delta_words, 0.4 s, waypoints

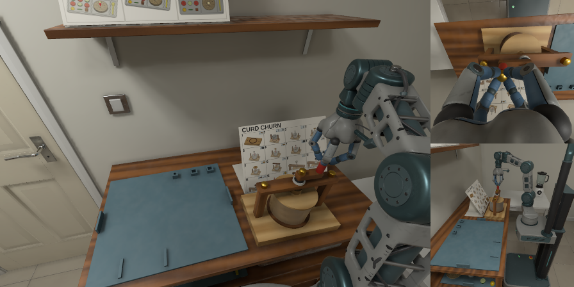R 351 409 449, 0 100 1, -81 0 58, 15, tips 0 -17 157, 17 0 157, 0 17 157, -17 0 157. Base. Head -13 38. Camera 706, 0 62 79, 100 0 0

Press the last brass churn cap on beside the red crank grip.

R left 2 down 4 tipaway 0 close 15t500519490i473500483m500471482r527500483 B500500500 E501500
